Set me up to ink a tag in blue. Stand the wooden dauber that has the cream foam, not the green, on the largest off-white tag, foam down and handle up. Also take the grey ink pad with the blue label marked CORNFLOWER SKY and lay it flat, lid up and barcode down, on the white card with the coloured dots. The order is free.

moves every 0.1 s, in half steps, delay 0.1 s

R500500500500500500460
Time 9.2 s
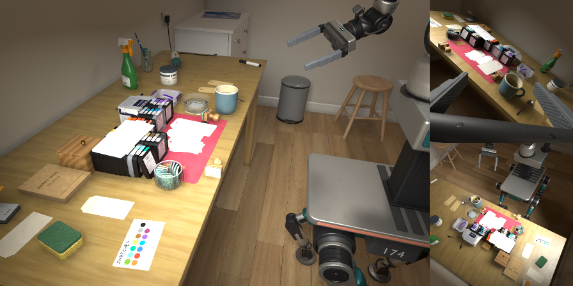C532 R572571503409539486473471592128e644461483

R492502498503500499460
R481504494504498499460
R458510487509496497460
R435518481516496495460
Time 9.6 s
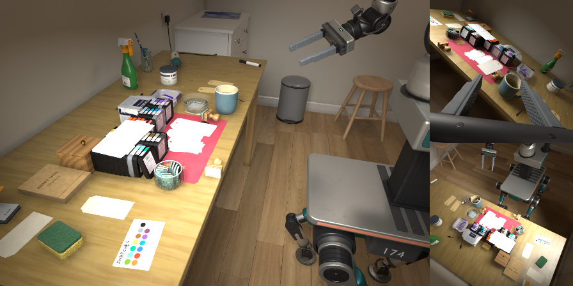C532 R570571502409540486472470591064e643461483

R410524473523494493500
R391528467530492493500
R381530466532492491500
R376530462533492489500
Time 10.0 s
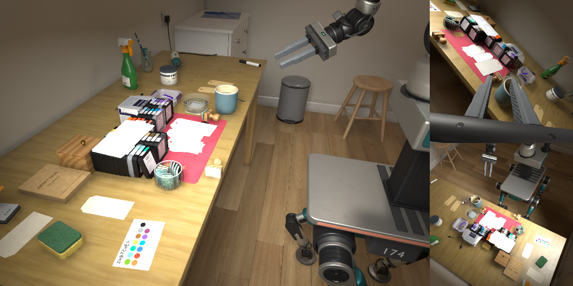C532 R553576498412545488467458584034e636461482

R375530464533492489500
R375530464533492489500
R375530464533492489500
R375530464533492489500
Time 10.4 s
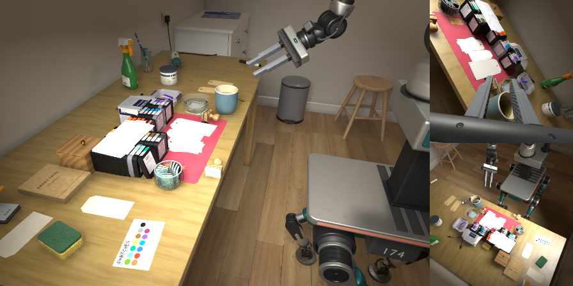C532 R530581491415553493459444572034e622462480

R375530464535492490500
R375530464535492490500
R374530466534492492500
R374530466532492491500e403532442
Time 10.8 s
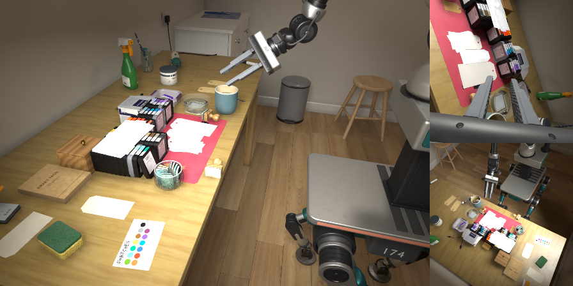C532 R508587484419558500452433557034e605466474

R374530468533492489500
R374528468533492489500e398540404
R378530469535492490500e396546379
R383532471534492492500e400556365
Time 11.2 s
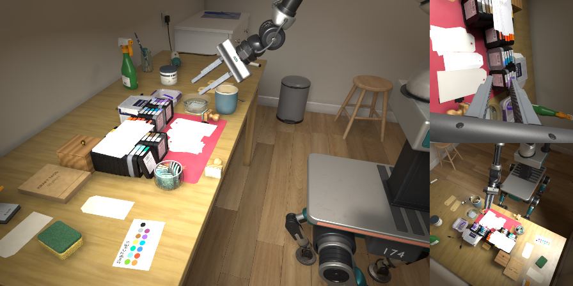C532 R485593478422563507444427540034e588473462

R395536479534494492500e411568371
R408542487532494493500e423576385
R424544495525494495500e437578408
R439544499518496495500e450574432
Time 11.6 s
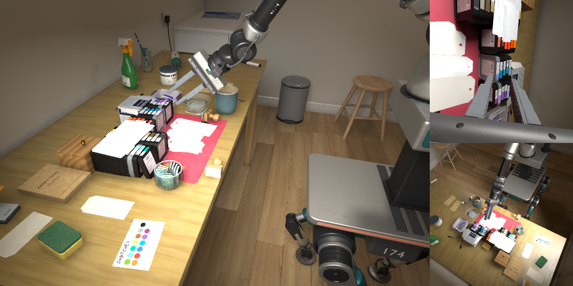C532 R467600474425565516439424522034e571484440

R455536504511498497500e465562453
R470526503506500500500e478544472
R484514503e488526486
R493506502
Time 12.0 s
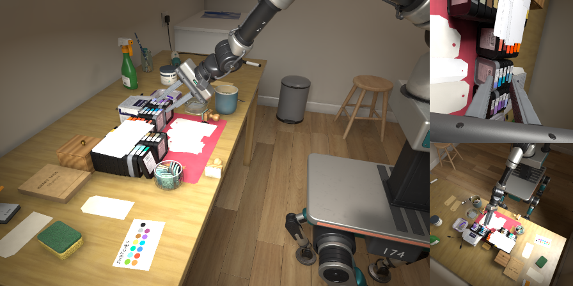C532 R459607474426565519437424517034e564495431

hold
hold
R500502500
R499510502
R501520503e491518489
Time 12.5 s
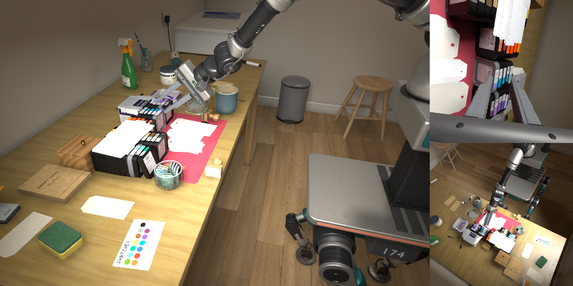C532 R459607474426564519438423516034e564497430

R499532502e487530483
R497538501e484540478
R496538501500498500500e485542481
R495532503
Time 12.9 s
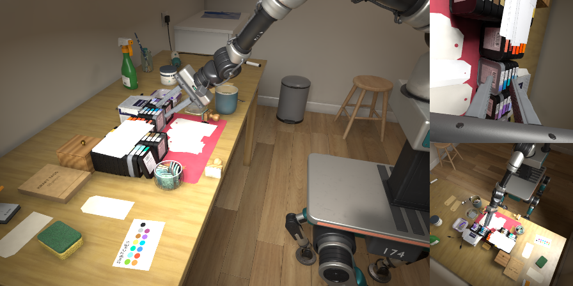C532 R459612474426564519438424517034e562501428

R495524503
R497520501
R502514501
R507512498
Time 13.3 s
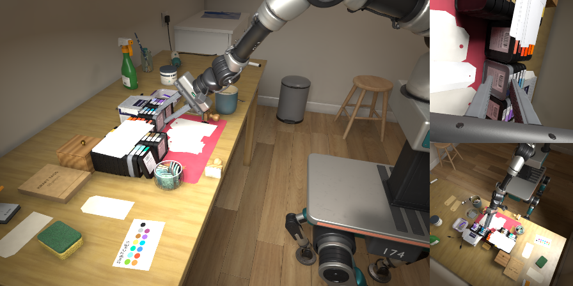C532 R458617475426564518438423516034e560507427

R516512495
R525512493
R530512493
R530512493
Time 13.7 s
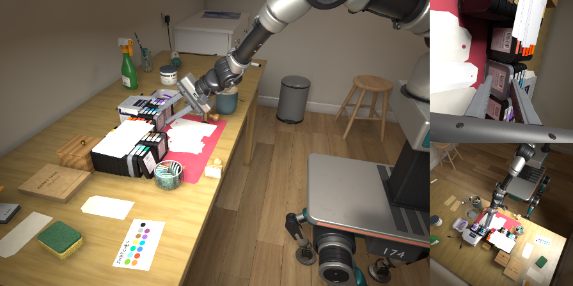C532 R460617474425563519439423516035e560507424

R523504495
R516498495
R509496497
R507498498
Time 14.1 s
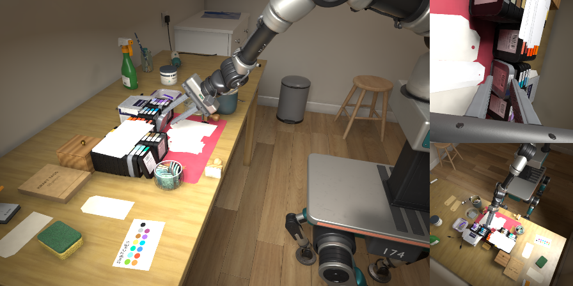C532 R464617473425564519438423516034e561505422

R509508497498500493500
R514520496498500487500
R518530497497500482500
R520536496495500482500
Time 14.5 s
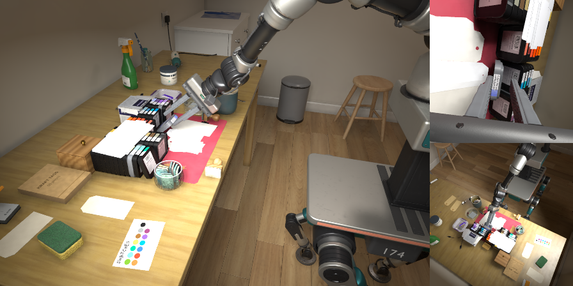C532 R466618472428567518435426516034e561504423

R518536495493500481500
R516530497495500484500
R511518497497500489500
R511508497
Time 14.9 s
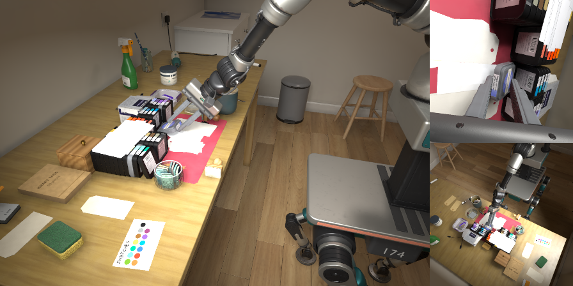C532 R469624472436575516427434519034e561503431

R516502495499502497500
R523498495496506501500
R523494493486516504500
R520488496477528505500
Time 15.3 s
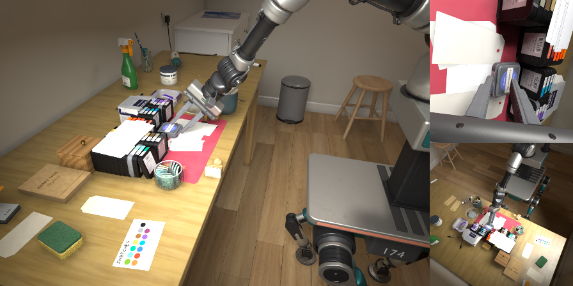C532 R472625471438577516426436520034e562501431

R514486496466540508500
R511486497462548509500e508480509
R507488498457554509500e506486500
R503488499457554509500e504490499
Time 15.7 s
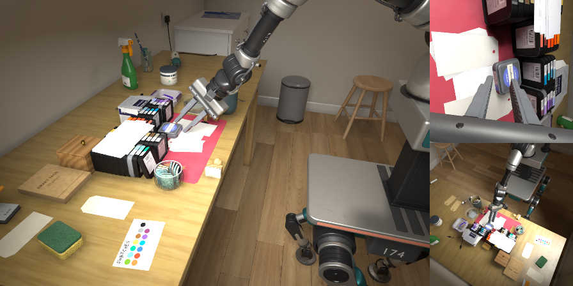C532 R475623470438577516437439547034e563497432

R497492501456554511500e504494508
R492494504456554511500e503496511
R489496503456556511500e500500515
R486496504455556511500e501500517
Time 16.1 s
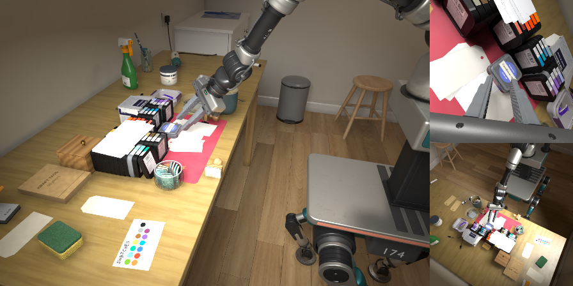C532 R475622470438577516462453580034e564496433

R486496504455554511500e501500517
R486496504456554511500e501502517
R487496502459552510500e500502515
R487496502462550509500e501502517
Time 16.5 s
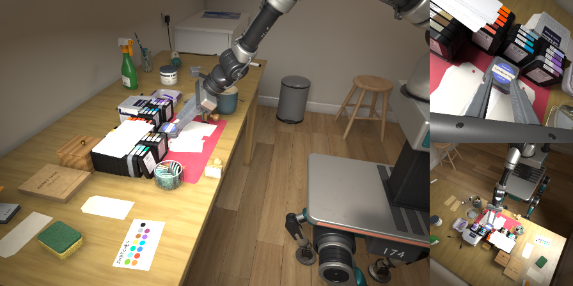C532 R472621471439577516496477597034e564496436

R491498503468538507500e500502515
R493500502477528505500
R496500501
hold
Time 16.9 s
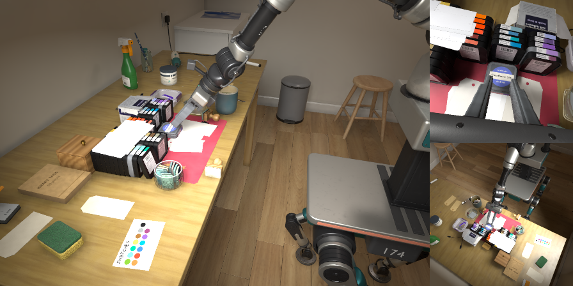C532 R470620471439578515522498598034e564496439

hold
hold
R498502499500500500540
R496504501503500499540
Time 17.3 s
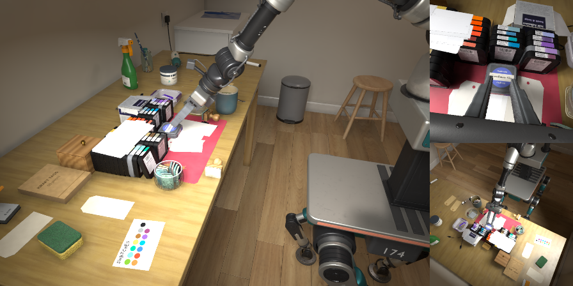C532 R470620471439578516524500597034e564496439

R491508501503500497540
R489510503506498496537
R484516503506498496500
R482520505505498497500
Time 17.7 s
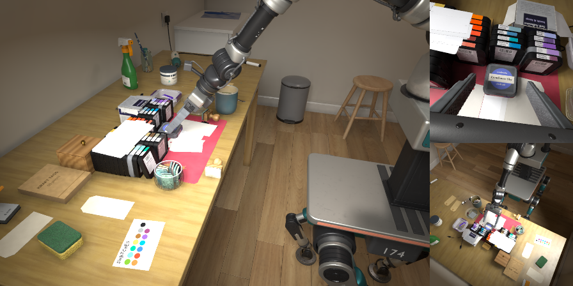C532 R468622472441579517524497597098e563498439

R479524506
R479526506
R481524507
R484522505
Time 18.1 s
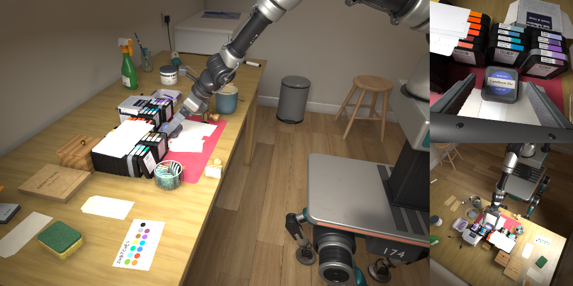C532 R465626473441579518523495597098e562503440

R488516505
R493512502
hold
hold
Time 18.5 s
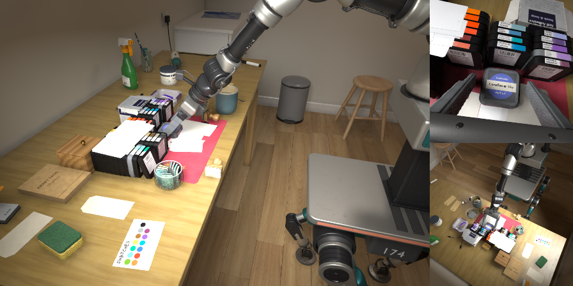C532 R463629473441579518523495597098e560507442

hold
R500500500500500500469
hold
hold
hold
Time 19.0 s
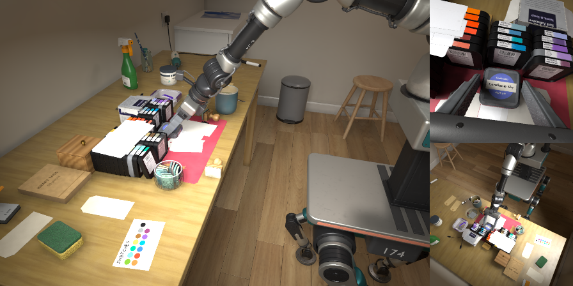C532 R463629473441579518523495597074e560508442

R500498500
R503494499
R508488496500500500490
R520472490
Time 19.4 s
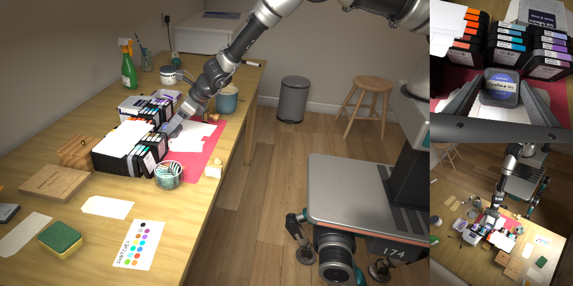C532 R463629473441579518523495597074e560507442

R533456483
R545434470
R554422456
R557412439501498498500
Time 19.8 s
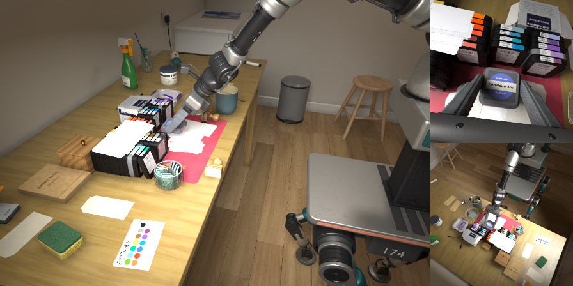C532 R468622471441579518523495597074e563499437

R558410424
R547420406498496499500
R531436390498496499500
R511458375498496499500
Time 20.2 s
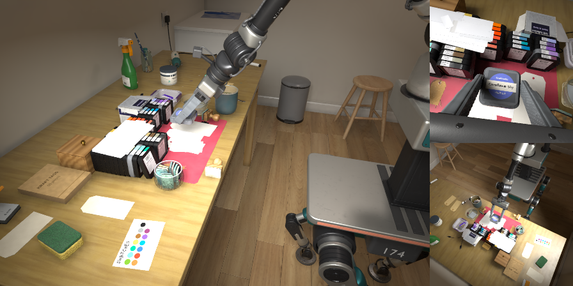C532 R478606458441579517522495597074e572482425

R492476367498496499500
R480490359497496501500
R470498356499494502500
R467500353499494502500
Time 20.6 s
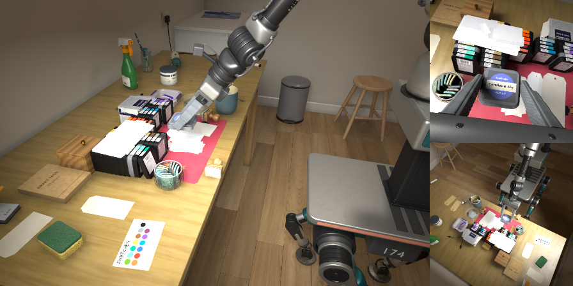C532 R478600435440579514519497598074e577478411

R467502353499494502500e505526439
R469502356497496501500e501528452
R468502357497496503500
R468504357497496501500
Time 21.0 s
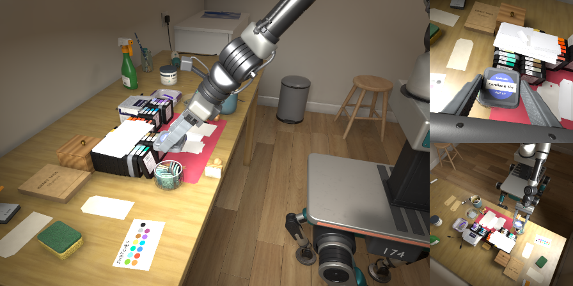C532 R472601408439579512516497599074e578483399

R470508358497494501500
R473520367497494501500
R478538378
R484558392497496501500
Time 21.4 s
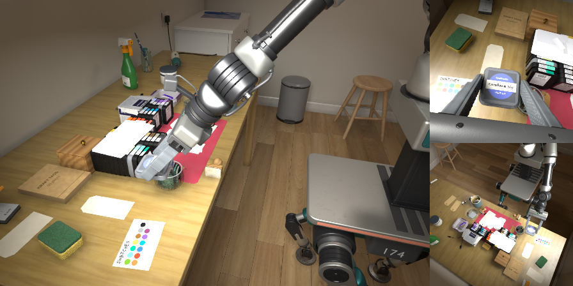C532 R467602383439578509513499599074e577490392

R487574403497496501500
R491582415
R492582426499496502500
R496572442
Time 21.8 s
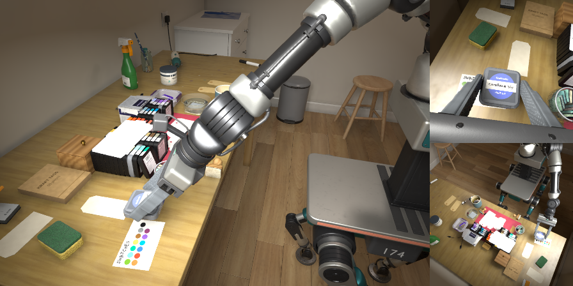C532 R464614364438578507511500599074e574505384

R496558459499498502500
R497540476
R500526487
R500512494
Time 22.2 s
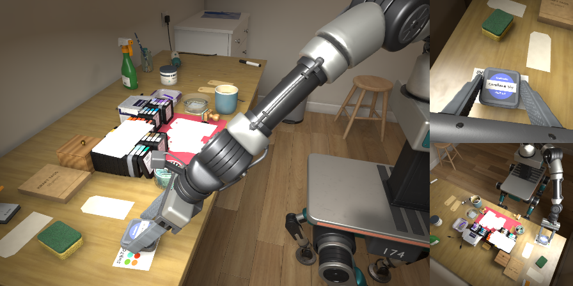C532 R464626356438578507511500599074e573518380

hold
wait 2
R499500502
R499502502
R497506503
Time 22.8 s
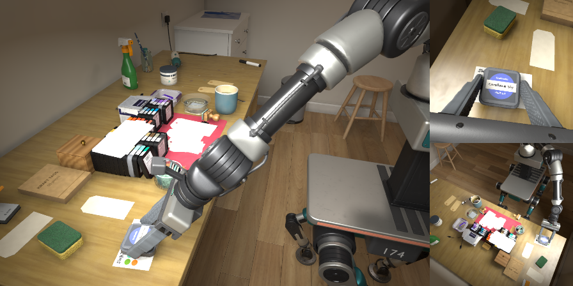C532 R464627355437578506510500599074e573519379

R494508504
R494508506500502500500
R494508506
R496510505
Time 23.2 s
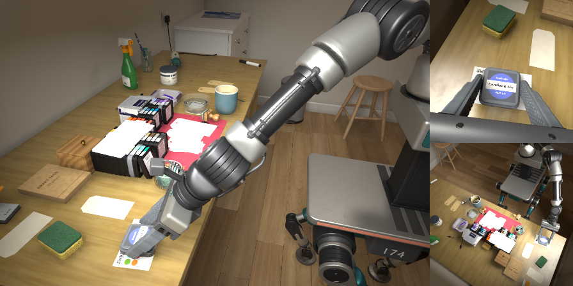C532 R463629356437578507511500599074e572521380

R497510503
R499510502
R500510500
R502514501
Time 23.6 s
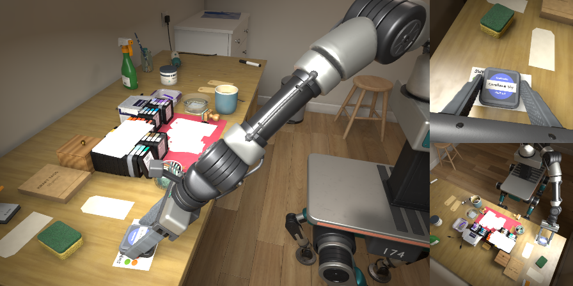C532 R462630356437578507511500599074e572522380

R500500500
hold
hold
hold
